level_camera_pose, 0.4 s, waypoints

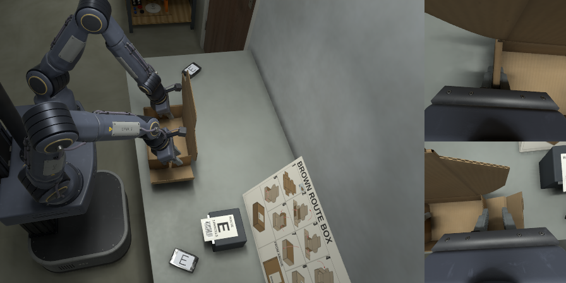R 0 1032 593, 47 88 7, 19 -2 -98, 30. L -43 1154 869, 36 93 6, 17 0 -99, 11. Base. Camera 1177, 10 84 54, 99 -12 0
R500758398547588507519498402030 L489788467536593506517500401011 B500500500

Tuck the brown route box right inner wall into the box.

R505756374540592500517492402030 L489790467537593506517500401010
